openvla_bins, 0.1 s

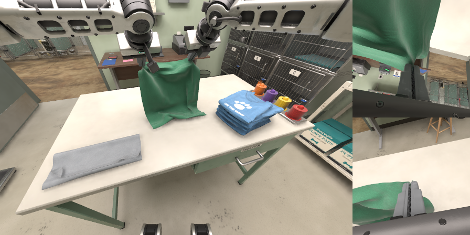R 62 -250 484, -23 4 97, 95 -22 24, 2. L -129 -206 438, -24 4 97, -95 22 -24, 2. Base. Head 0 43. Camera 1243, 0 -73 -68

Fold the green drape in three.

127 118 122 133 126 130 4 127 117 122 133 127 129 0 128 128 128 128 128
